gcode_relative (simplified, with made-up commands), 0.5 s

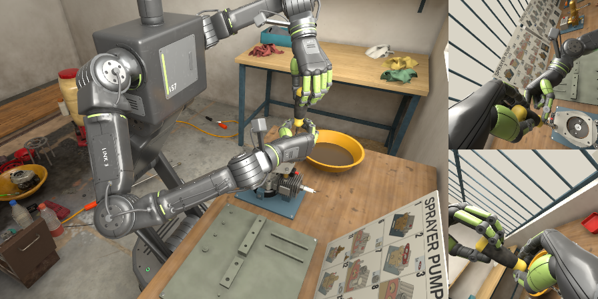R 460 5 1084, -27 96 0, 96 27 -1, 17, tips 16 29 124, 20 62 126, 5 61 125, -10 43 56, -22 42 51. L 453 12 1151, 0 0 -100, -68 73 0, 20, tips 18 -30 124, 21 -65 125, 3 -65 125, -13 -60 122, -28 -62 109. Base. Camera 605 -639 1476, -40 70 -60, 87 48 -2

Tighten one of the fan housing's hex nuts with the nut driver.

T1 G91 G1 X-0.2 Y-0.4 Z-0.9 A-0.3 B-0.1 C-13.2 S1.9
T1 M100 (thumb) -1.2 0.0 0.0
T2 G91 G1 X-0.3 Y-0.1 Z1.1 A0.1 B0.0 C-12.6 S3.8
T2 M100 (thumb) -1.1 -0.1 0.0
